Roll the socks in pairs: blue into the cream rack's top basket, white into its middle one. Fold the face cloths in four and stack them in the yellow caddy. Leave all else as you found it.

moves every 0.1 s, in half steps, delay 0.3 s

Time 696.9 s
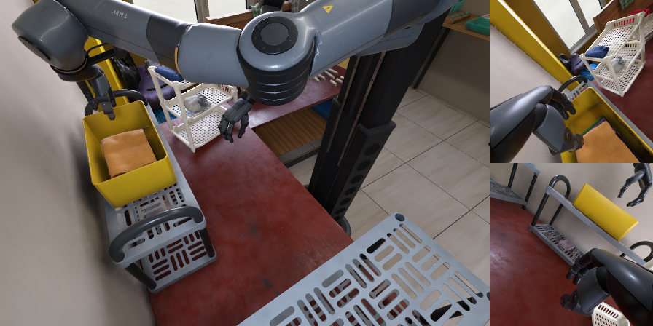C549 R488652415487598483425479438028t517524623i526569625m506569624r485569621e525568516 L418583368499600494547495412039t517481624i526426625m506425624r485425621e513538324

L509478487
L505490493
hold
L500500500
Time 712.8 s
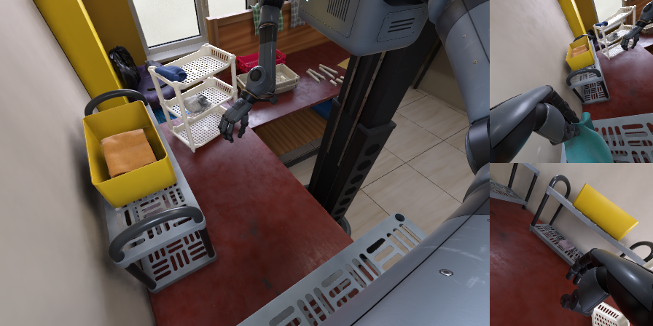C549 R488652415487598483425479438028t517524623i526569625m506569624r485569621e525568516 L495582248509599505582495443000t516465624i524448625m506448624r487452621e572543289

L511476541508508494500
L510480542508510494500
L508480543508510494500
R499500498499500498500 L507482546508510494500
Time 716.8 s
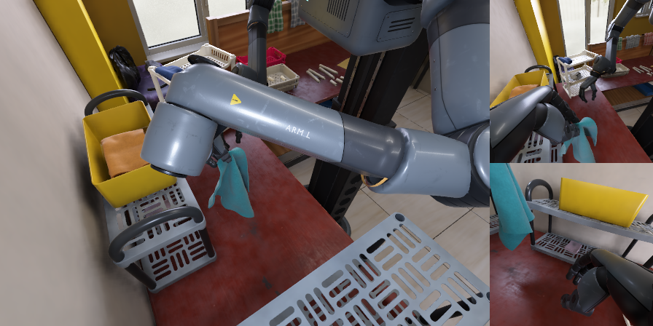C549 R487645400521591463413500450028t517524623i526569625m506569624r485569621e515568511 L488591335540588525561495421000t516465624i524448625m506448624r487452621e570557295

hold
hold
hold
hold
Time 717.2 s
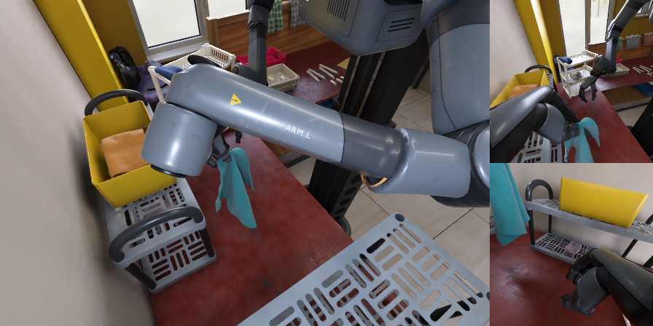C549 R487645400521591463413500450028t517524623i526569625m506569624r485569621e515568511 L488591335540588525561495421000t516465624i524448625m506448624r487452621e570557295

hold
hold
hold
hold
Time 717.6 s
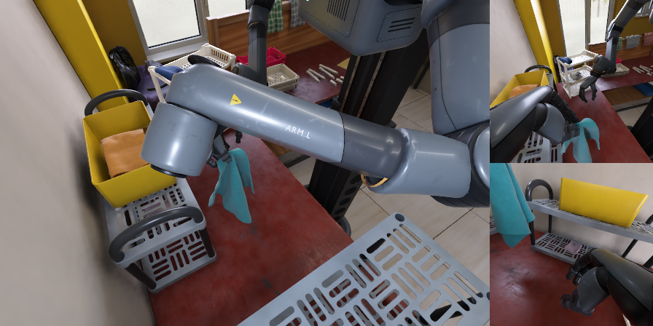C549 R487645400521591463413500450028t517524623i526569625m506569624r485569621e515568511 L488591335540588525561495421000t516465624i524448625m506448624r487452621e570557295

hold
hold
hold
hold
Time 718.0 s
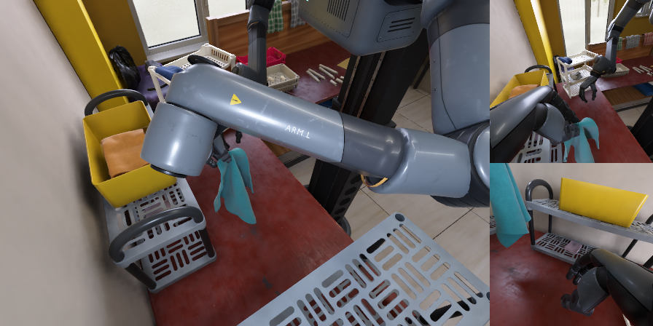C549 R487645400521591463413500450028t517524623i526569625m506569624r485569621e515568511 L488591335540588525561495421000t516465624i524448625m506448624r487452621e570557295

hold
hold
hold
hold
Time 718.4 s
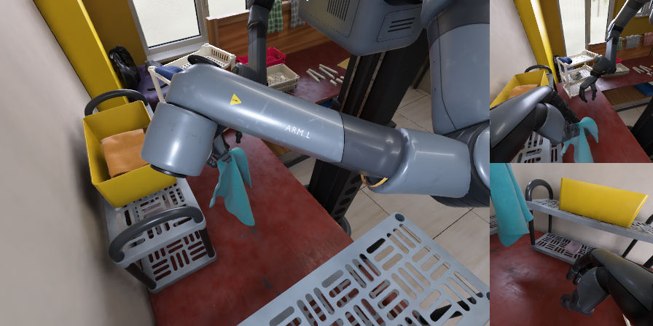C549 R487645400521591463413500450028t517524623i526569625m506569624r485569621e515568511 L488591335540588525561495421000t516465624i524448625m506448624r487452621e570557295

hold
hold
hold
hold
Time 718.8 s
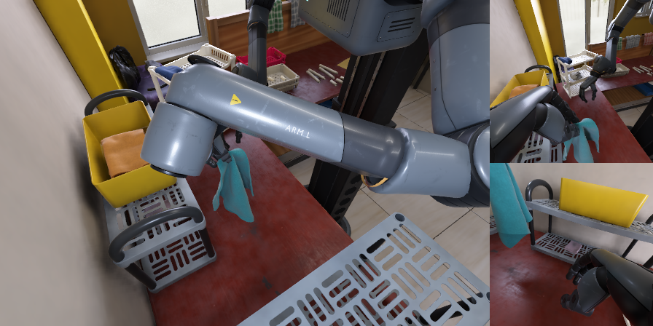C549 R487645400521591463413500450028t517524623i526569625m506569624r485569621e515568511 L488591335540588525561495421000t516465624i524448625m506448624r487452621e570557295

hold
hold
hold
hold
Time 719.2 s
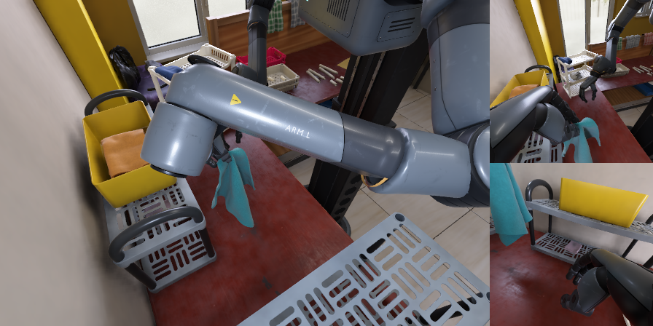C549 R487645400521591463413500450028t517524623i526569625m506569624r485569621e515568511 L488591335540588525561495421000t516465624i524448625m506448624r487452621e570557295

hold
hold
hold
hold
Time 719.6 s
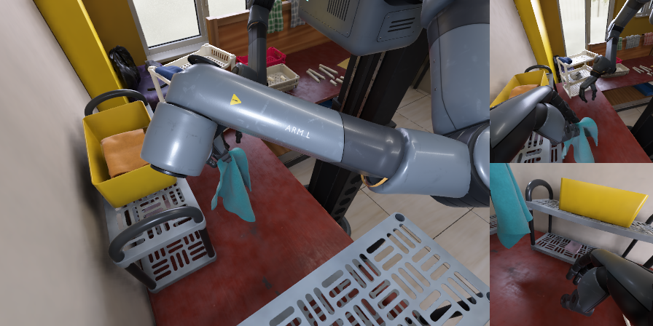C549 R487645400521591463413500450028t517524623i526569625m506569624r485569621e515568511 L488591335540588525561495421000t516465624i524448625m506448624r487452621e570557295

hold
hold
hold
hold
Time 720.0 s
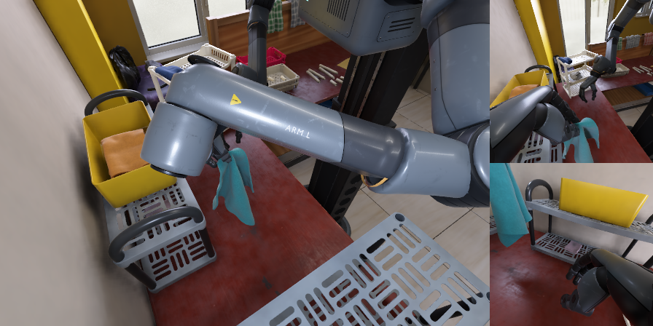C549 R487645400521591463413500450028t517524623i526569625m506569624r485569621e515568511 L488591335540588525561495421000t516465624i524448625m506448624r487452621e570557295

hold
hold
hold
hold
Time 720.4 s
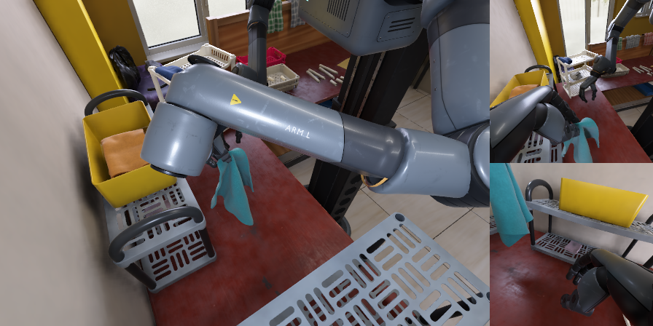C549 R487645400521591463413500450028t517524623i526569625m506569624r485569621e515568511 L488591335540588525561495421000t516465624i524448625m506448624r487452621e570557295

hold
hold
hold
hold
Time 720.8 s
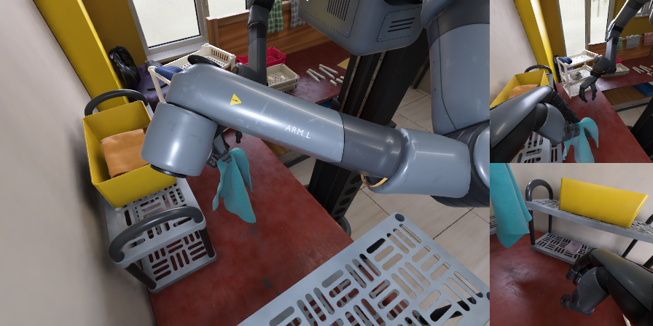C549 R487645400521591463413500450028t517524623i526569625m506569624r485569621e515568511 L488591335540588525561495421000t516465624i524448625m506448624r487452621e570557295

hold
hold
hold
hold
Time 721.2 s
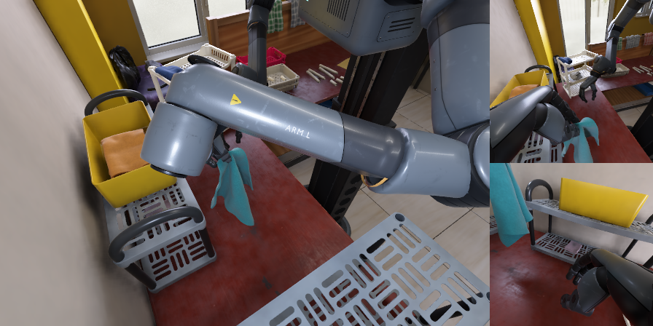C549 R487645400521591463413500450028t517524623i526569625m506569624r485569621e515568511 L488591335540588525561495421000t516465624i524448625m506448624r487452621e570557295

hold
Rt500499500i500501500m500501500r500501500
R498498496496500497500t500496500i500504500m500504500r500504500 L503500501502504499500
R498496492490500494500 L503500501502508499500
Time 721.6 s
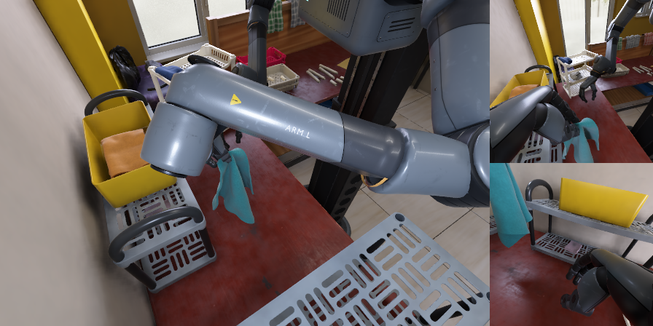C549 R487645400521591463413500450028t517524623i526569625m506569624r485569621e515568511 L488591335540588525561495421000t516465624i524448625m506448624r487452621e570557295

R496494487486500489500 L504500503504514498500
R494492483482500486500 L504500503506518499500
R493490481480500486500 L505500502506520499500
R495492480480500486500 L505500502505520497500
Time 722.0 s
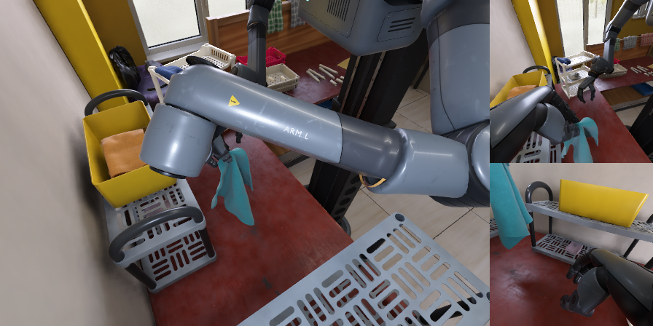C549 R486644399523589461413500450034t517522623i526572625m506572624r485572621e515569511 L489591335541588525559496419000t516465624i524448625m506448624r487452621e569557295

R496492478480500486500 L506500504505520497500
R496492478480500486500 L506500504504520498500
R496494478481500485500 L506500504504520498500
R497494475481500485500 L505500502505520497500
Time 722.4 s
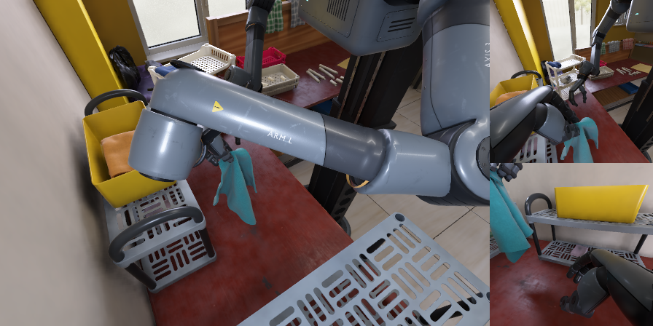C549 R486643394532580449413503450036t517521623i526573625m506573624r485573621e515569510 L490591335545586522547499412000t516465624i524448625m506449624r487452621e565558296

R498494474480500486500 L505500502505520497500
R498494474480500486500 L508500503505520497500e482484495
R500494473480500486500 L508500503504520498500e481474489
R499494471480502486500 L508498503504518498500e481472489
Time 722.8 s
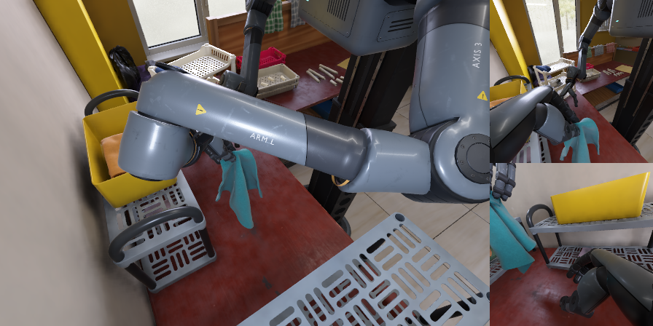C549 R485640389541567438414505449036t517521623i526573625m506573624r485573621e514571508 L491591336549585518533501406000t516465624i524448625m506449624r487452621e561558297

R499494471480502486500 L507498505504520498500e480474492
R501494470480500486500 L506500504503520496500e479474493
R500496469480500486500 L507500501503518496500e479476495
R500498469482502486500 L508500503504518498500e480476496
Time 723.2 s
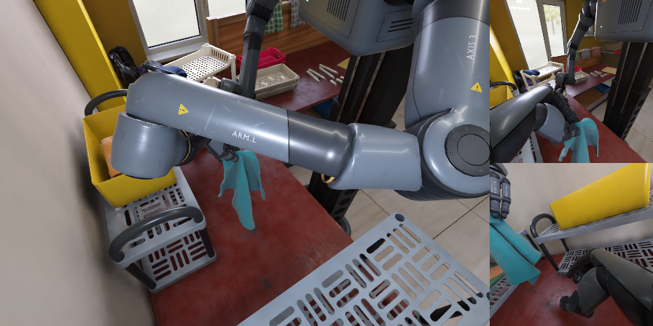C549 R485639383547552429415507448036t517521623i526573625m506573624r485573621e514575503 L493591336553584514519504402000t517465624i524448625m506449624r487452621e557554296

R503498474486502489500 L506500504504516498500
R502498481489502492500 L505500502503512496500e486484498
R500498491
R501498497497500499500
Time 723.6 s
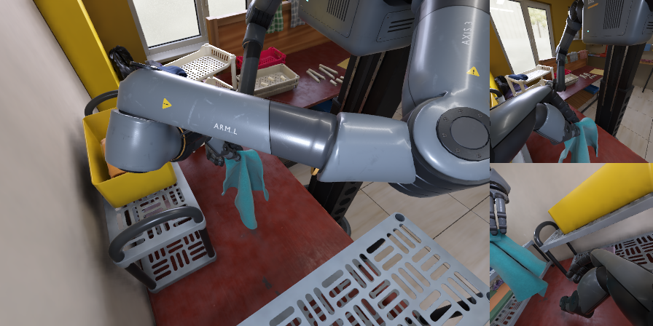C549 R485637376552535422415508448036t517521623i526573625m506573624r485573621e514579497 L495591337556582508505506400000t517465624i524448625m506449624r487452621e552549295

hold
hold
hold
hold
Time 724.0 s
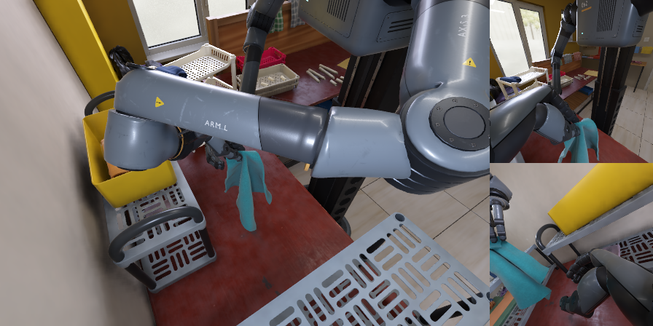C549 R486637373552529420415509448036t517521623i526573625m506573624r485573621e514581495 L495591337558581506500507400000t517465624i524448625m506449624r487452621e550547295

hold
hold
hold
hold
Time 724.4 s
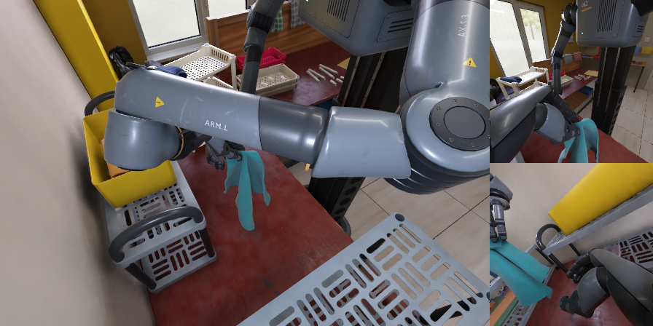C549 R486637373552529420415508448036t517521623i526573625m506573624r485573621e514581495 L495591337558581506500507400000t517465624i524448625m506449624r487452621e550547295

hold
hold
hold
hold
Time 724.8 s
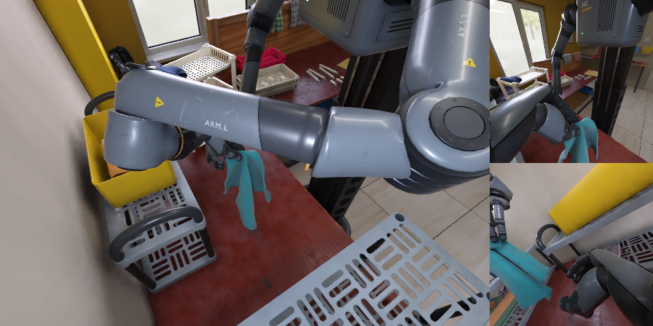C549 R486637373552529420415508448036t517521623i526573625m506573624r485573621e514581495 L495591337558581506500507400000t517465624i524448625m506449624r487452621e550547295

hold
hold
hold
hold
